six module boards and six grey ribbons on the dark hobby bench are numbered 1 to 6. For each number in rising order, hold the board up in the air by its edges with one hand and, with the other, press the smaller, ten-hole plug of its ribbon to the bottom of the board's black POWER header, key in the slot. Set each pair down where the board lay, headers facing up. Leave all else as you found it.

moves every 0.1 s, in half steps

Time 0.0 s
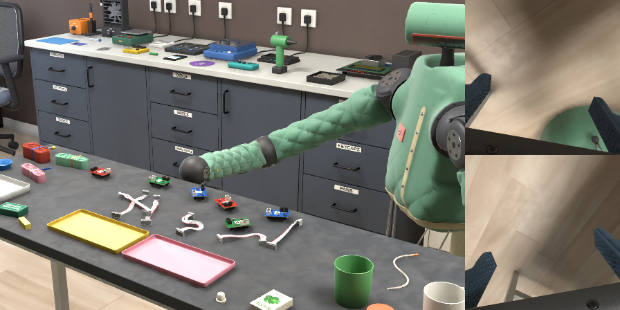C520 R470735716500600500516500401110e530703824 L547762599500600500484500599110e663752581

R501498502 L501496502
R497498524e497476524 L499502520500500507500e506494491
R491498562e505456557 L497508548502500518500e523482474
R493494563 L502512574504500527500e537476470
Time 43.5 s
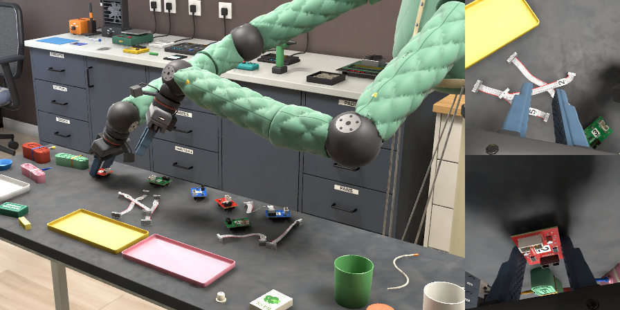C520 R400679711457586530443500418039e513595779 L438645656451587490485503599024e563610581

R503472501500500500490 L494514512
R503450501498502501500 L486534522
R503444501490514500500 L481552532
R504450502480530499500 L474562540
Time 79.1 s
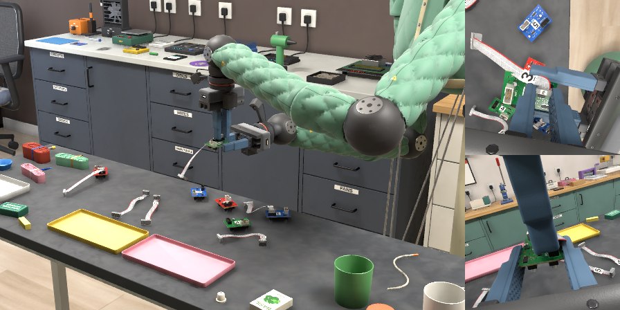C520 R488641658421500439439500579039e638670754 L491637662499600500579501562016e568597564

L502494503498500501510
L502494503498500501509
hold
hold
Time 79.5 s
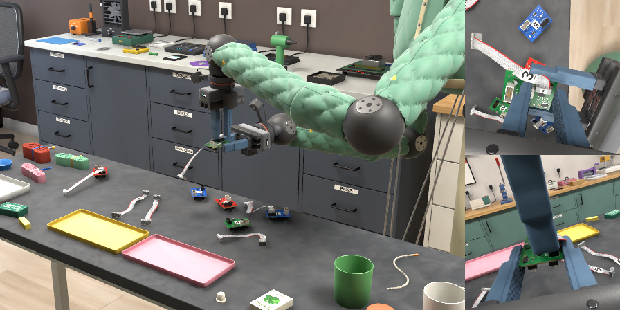C520 R488641658421501439439500579039e638670754 L491636663498600500579502562025e568597564

L503496501
L502490499
L501484497500500500540
L499488496501500497540
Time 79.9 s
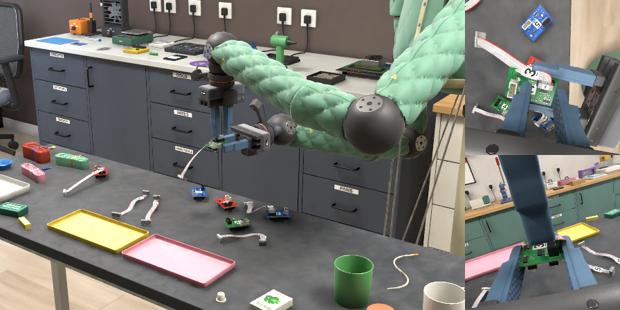C520 R488641658421501439439500579039e638670754 L491635662498600500579502562025e568597564

L499496491501500497540
L498500487500502500540
L498502487500502500524
L499510491
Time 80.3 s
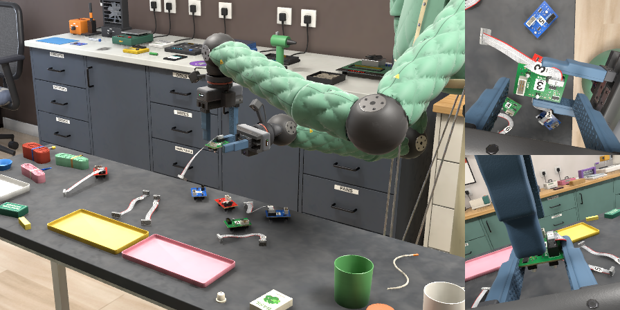C520 R488641658421501439439500579039e638670754 L490635658499600500579500561072e569596562

L501518494
L502526499
L501526502
L502516503
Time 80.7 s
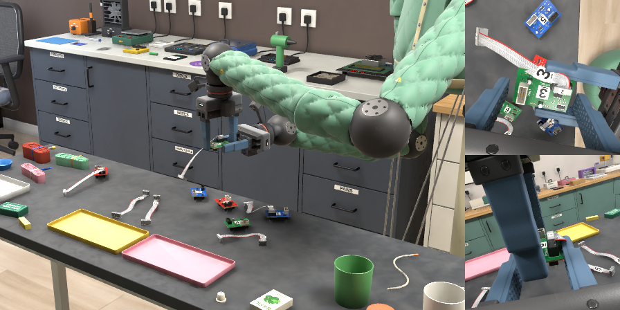C520 R488641658421501439439500579039e638670754 L490641658500600500579500561072e570598562

hold
hold
L501496502500500500460
L501498502500500500460
L501498502500500500460
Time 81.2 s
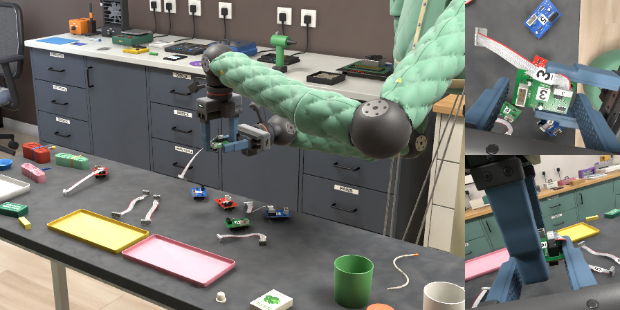C520 R488641658421501439439500579039e638670754 L490642658500600500579500561069e571598562

L502498503500500500460
L502496503500500500490
L502496503500500500490
L501496502500500500490
hold
R501498502498500501500
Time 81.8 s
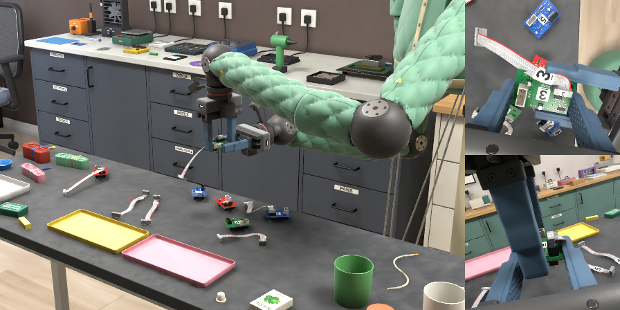C520 R488641658421501439439500579039e638670754 L490642658500600500579500561059e571598562

hold
hold
hold
hold
R502496503500500500517
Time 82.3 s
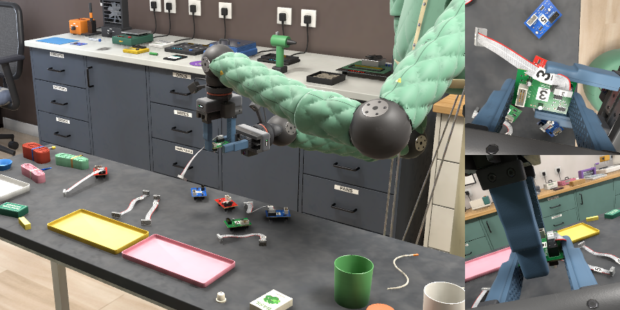C520 R488641658421500439439500579039e638670754 L490642658500600500579500561059e571598562

hold
hold
hold
L491496494
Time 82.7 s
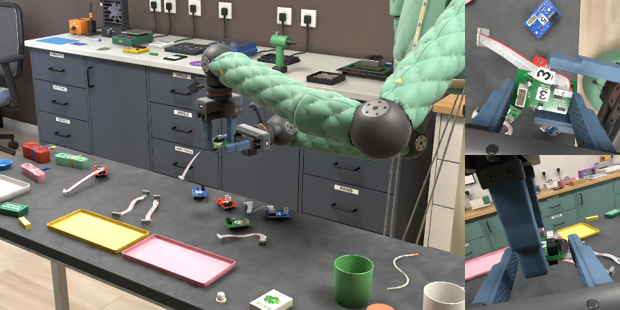C520 R488641658421501439439500579056e638670754 L489642658500600500579500561059e571598562

L472492480
L455488473500502500500
L442486472498506501500
L432488496498518501500
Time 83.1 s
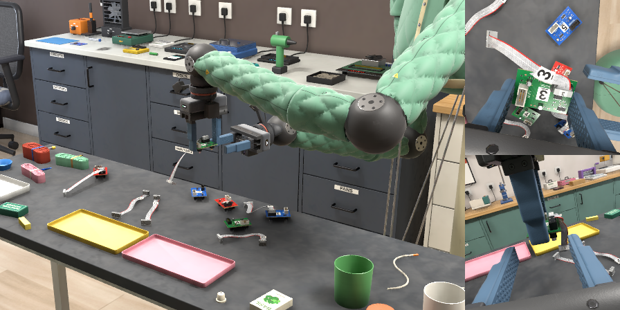C520 R488641658421501439439500579056e638670754 L480640652500600500581500559059e568596563

L425494532500534500500
L424498562498546501500
L421498576499552503500
L420498582499554503500
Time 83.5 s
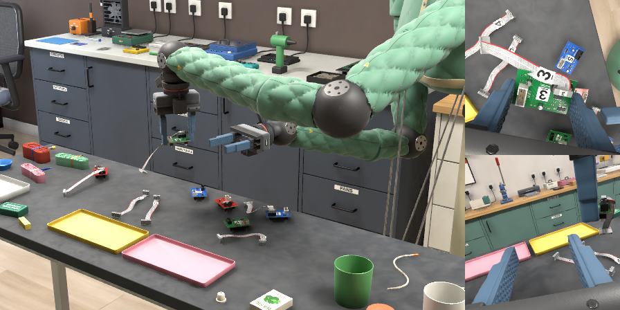C520 R488641658421501439439500579056e638670754 L460640665501600500597499526059e554592576

L422500580501554502500
L422500578501554502500e432474595
R503498501 L422498578499554503500e434468599
L422498580499554503500
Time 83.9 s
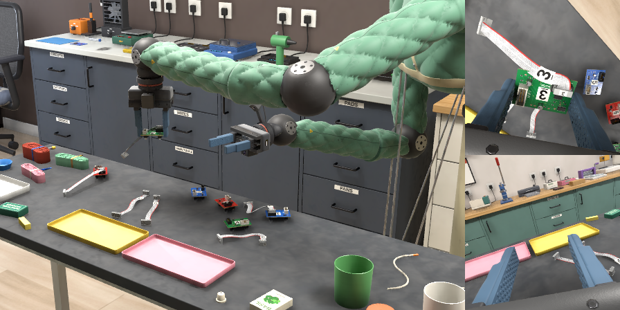C520 R488642658421501439439500579056e638669754 L443641682501600501599499485059e540586596

L420500582500554500500
L427504574501552502500
L439508566499548503500
L466522543499534503500
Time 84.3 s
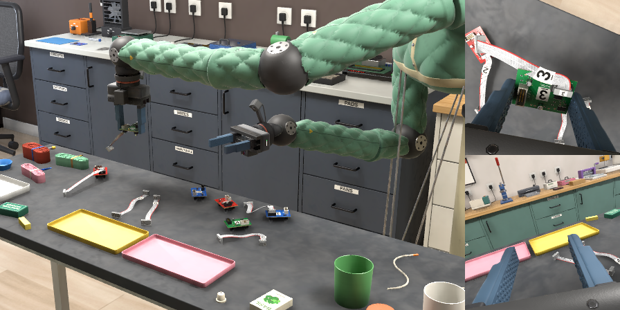C520 R488642658421501439439500579056e638670754 L428643695501600501588499453059e529581619

L506542515499516503500
L530556494501506502500
L537560484
L539560483e517532486
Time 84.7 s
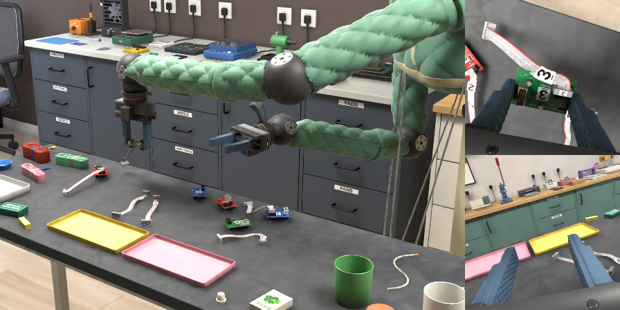C520 R488641658421500439439500579056e638670754 L433656695500600501584500446059e532587618

L540562484
L540560487
L538560488
L534554489
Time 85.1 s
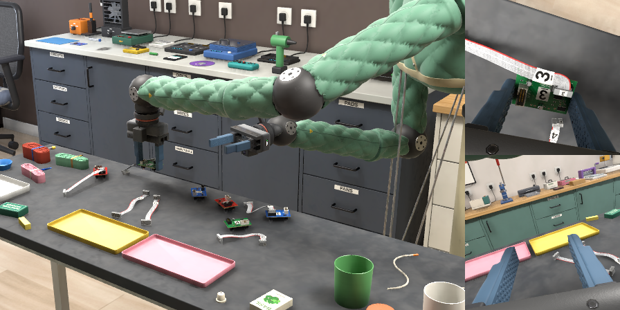C520 R488641658421501439439500579056e638669754 L441670692500600501584500446059e537594613

R501496502 L529548490
L522538490
L522532492
L515520497
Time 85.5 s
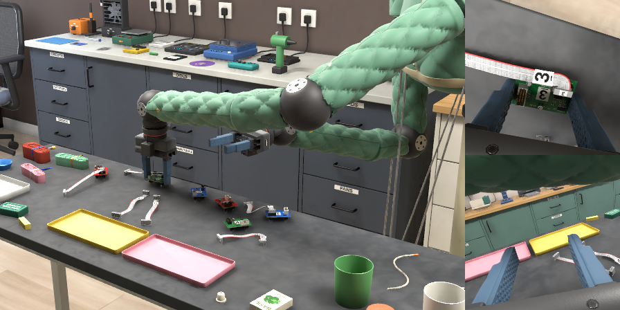C520 R488641658421501439439500579056e638669754 L446679690501600501584500446059e540599610

hold
L501498502500500500513
hold
hold
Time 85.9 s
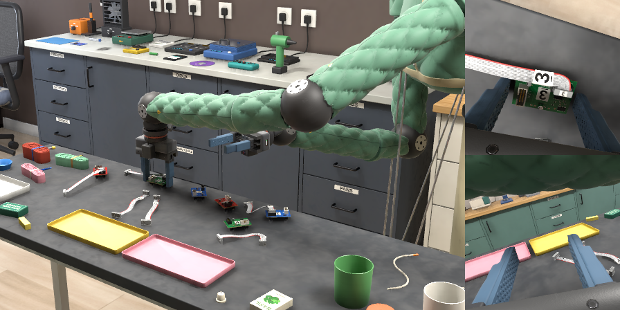C520 R488641658421500439439500579056e638669754 L446679690501600501584500446072e541600610

hold
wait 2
R493494522519496516473e466504538 L503478501
R482492544539494536500e441506580 L502460499
R473490563552490547500e422502609 L495454489500496500500
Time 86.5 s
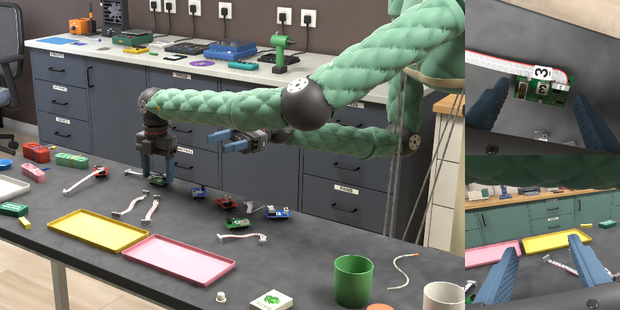C520 R487641661422500438438486577056e633670763 L446676690500600501584500446072e540598608

R468490570561488553500e412494626 L492458474502492499460
R467488571566488557500e404484636 L484474448503486498460
R467488571565488560500e402474640 L477490428506482498465
R465488565562488562500e402462636 L478496430506482498500
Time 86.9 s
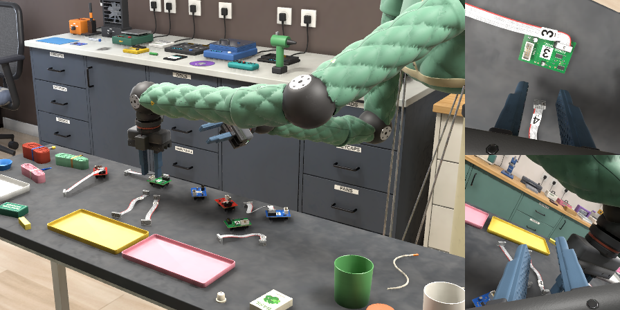C520 R478639678428500430454426548029e616667791 L442670679501600503589500454032e542596602

R461486560563488563500e393448634 L483496444503484498500
R451482548560488563500e380436622 L491496470502492499500
R440480536557486565500e364420613
R438478526550488563500e361408601
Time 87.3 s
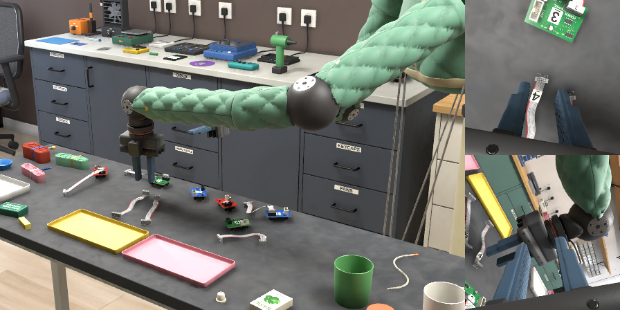C520 R467636689436499423496400504029e593655817 L439670672502600506592500461029e543595599

R440478522546490560500e362396592
R448482519543490555500e369388581 L503496498
R453482516540490550500e376382571
R459484514535492544500e382378557
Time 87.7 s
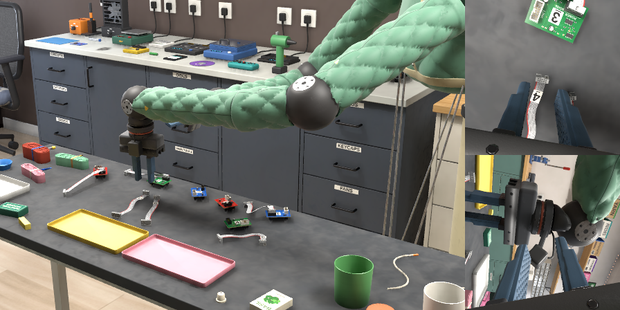C520 R454633693442499419538411474029e569634834 L439670672502600505592500461029e543595599

R457482515535494547500e383370549
R459484514533492548500e393372535
R457482515533492548500
R453480516535490554500
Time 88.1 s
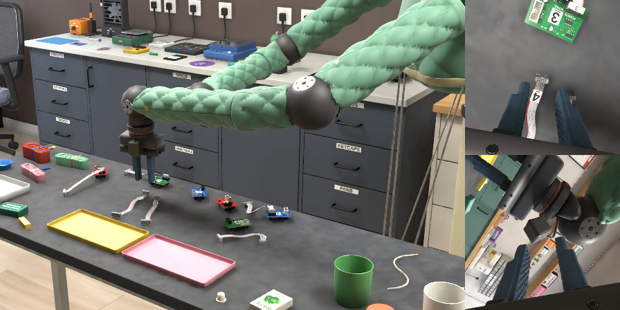C520 R443630698446499416567440457029e550610843 L439670672502600505592500461029e543595599

R442478518539490563500
R439478520540490565500
R448482516538490559500
R467484508526494541500 L503496501
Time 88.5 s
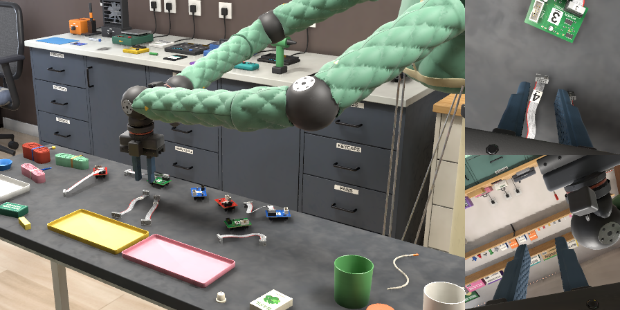C520 R430626702453500412588490453029e536592844 L439670672502600505592500461029e543595598

R487490502
hold
R503496498500500500500
R505498497
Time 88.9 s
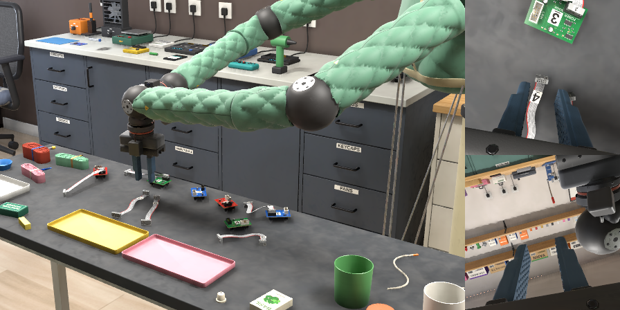C520 R428625703454500411589500454029e535589843 L439670672502600505592500461029e543595598

hold
hold
R504498495 L502498496
R505498494
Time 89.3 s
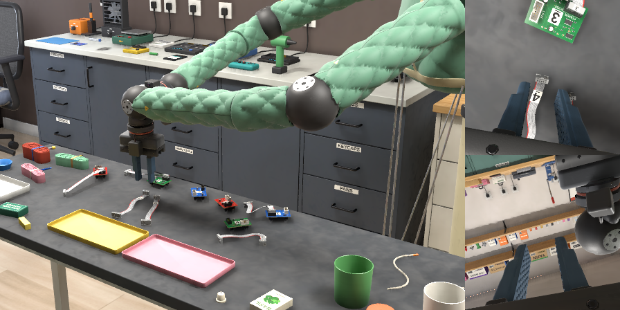C520 R428625702454500411589500454029e535590843 L439670672502600505592500461029e543595598

R504498495 L502498496
hold
L503496498
hold
L503506501
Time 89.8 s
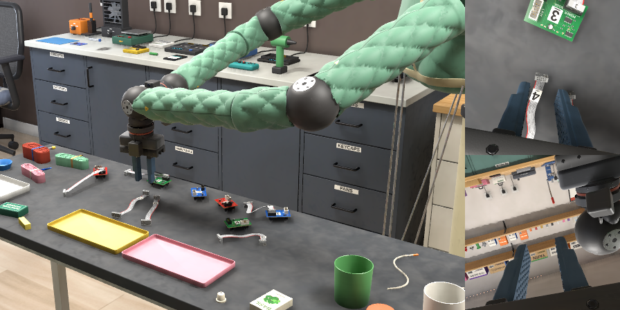C520 R428626702454500411589500454029e535590843 L439670671502600505592500461029e543595598

L502524503502498499500
L503536505
L503536505502498499500
L502524503
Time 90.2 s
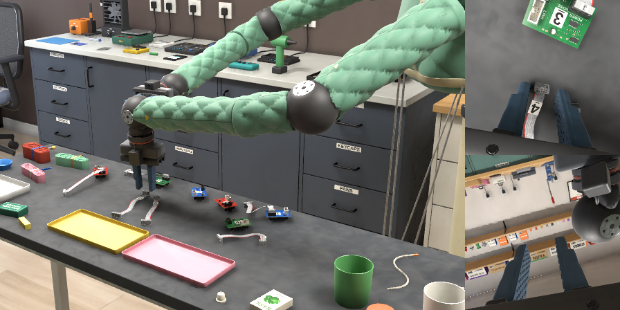C520 R428626702454500411589500454029e535590843 L439677673503600506592500462029e544599601

L503510501501500502471
Le491498518
hold
hold
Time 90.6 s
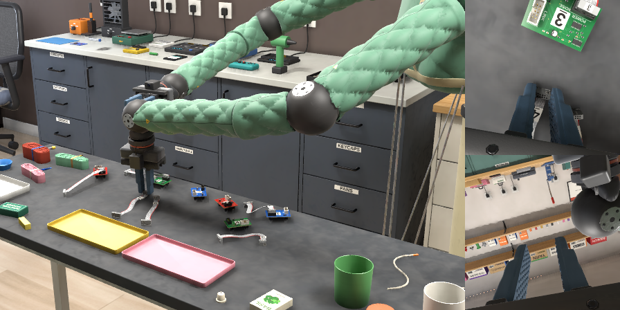C520 R428626702454500411589500454029e535590843 L439679673503600507592500462016e544599601

hold
L500482493
L496458483
L493438476
